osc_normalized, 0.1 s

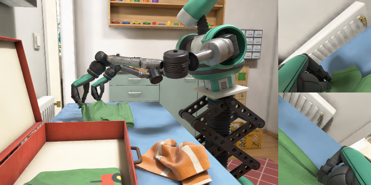R 662 -163 47, 0 0 -100, 100 1 0, 0, tips 15 40 125, 22 49 125, 8 51 126, -12 47 121, -27 49 110. L 719 146 95, 0 0 -100, -100 -1 0, 0, tips 16 -41 125, 22 -54 127, 4 -50 125, -12 -47 122, -28 -49 109. Base. Camera 578 1138 304, -12 -98 -17, -99 13 1

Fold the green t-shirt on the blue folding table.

[-0.010, 0.002, 0.004, 0.000, 0.000, 0.000, 1.00, 0.000, 0.000, 0.000, 0.000, 0.000, 0.000, 0.000, 0.000, 0.000, 0.000, 0.000, 0.000, 0.000, 0.000, 0.000, -0.023, -0.003, 0.016, 0.000, 0.000, 0.000, 1.00, 0.000, 0.000, 0.000, 0.000, 0.000, 0.000, 0.000, 0.000, 0.000, 0.000, 0.000, 0.000, 0.000, 0.000, 0.000, 0.000, 0.000, 0.000]
